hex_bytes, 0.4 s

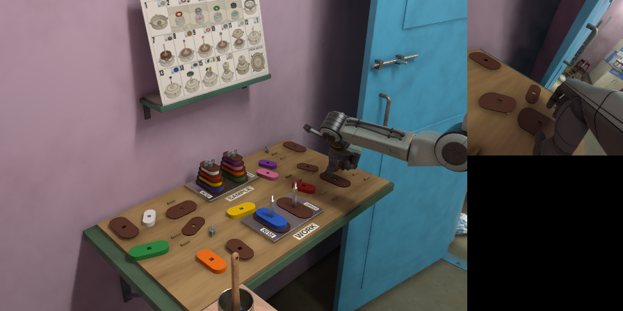R 335 733 1274, -11 99 11, 72 1 69, 36, tips 20 18 136, 20 94 138, 8 52 90, -13 48 80. Base. Camera 777, -1 46 89, 100 2 0

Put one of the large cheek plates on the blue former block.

7CC7FB932800800800AF0800800800800800800800800800800800800800800800
